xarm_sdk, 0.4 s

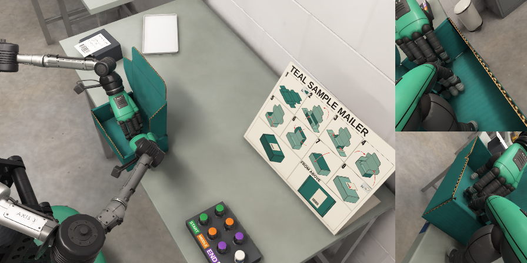R 471 -121 843, 18 5 -98, -1 100 5, 47, tips 15 21 124, 21 83 125, 4 83 125, -12 82 122, -28 77 109. L 466 26 837, 1 0 -100, 0 100 0, 53, tips 17 -11 124, 20 -80 124, 4 -79 124, -12 -81 122, -27 -83 109. Base. Camera 244 -849 1947, 30 53 -79, 86 -51 -1
right.set_servo_cartesian([471.1, -120.6, 842.9, 177.0, 10.6, -180.0])
right.set_gripper_position(417)
right.move_thumb(15.1, 20.6, 124.2)
right.move_index(21.4, 82.9, 125.4)
right.move_middle(4.1, 82.6, 125.2)
right.move_ring(-12.4, 81.6, 121.6)
right.move_little(-27.7, 76.7, 109.2)
left.set_servo_cartesian([465.6, 25.8, 836.6, 179.8, 0.4, -179.7])
left.set_gripper_position(469)
left.move_thumb(16.6, -11.3, 124.0)
left.move_index(19.7, -80.0, 124.3)
left.move_middle(4.3, -78.5, 124.4)
left.move_ring(-12.3, -80.8, 121.6)
left.move_little(-27.5, -83.1, 109.3)
base.move(0.0, 0.0, 0.0)

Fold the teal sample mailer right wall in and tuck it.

right.set_servo_cartesian([473.5, -122.2, 840.4, 176.9, 10.4, -180.1])
right.set_gripper_position(349)
right.move_thumb(15.4, 27.6, 124.2)
right.move_index(21.5, 81.2, 125.4)
right.move_middle(4.1, 81.5, 125.2)
right.move_ring(-12.3, 81.4, 121.6)
right.move_little(-27.6, 78.0, 109.2)
left.set_servo_cartesian([462.3, 28.4, 817.6, 178.8, -0.4, -180.0])
left.set_gripper_position(433)
left.move_thumb(15.6, -16.3, 124.0)
left.move_index(20.7, -80.5, 125.6)
left.move_middle(4.3, -80.0, 125.4)
left.move_ring(-12.2, -80.4, 121.6)
base.move(0.0, 0.1, 0.0)
